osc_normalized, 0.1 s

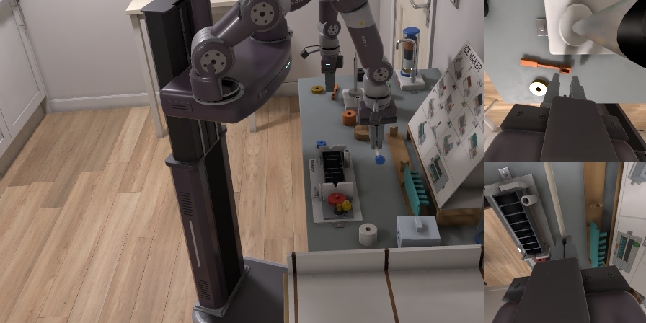R 423 -4 132, 0 1 -100, 94 34 0, 6. L 162 452 52, 0 -1 -100, 16 -99 1, 24. Base. Camera 694 -1330 993, -38 74 -55, 91 39 -11

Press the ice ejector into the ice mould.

[-0.127, -0.067, -0.015, 0.000, 0.000, 0.000, 0.99, 0.000, 0.000, 0.000, 0.000, 0.000, 0.000, 0.50, 0.000, 0.000, 0.000]
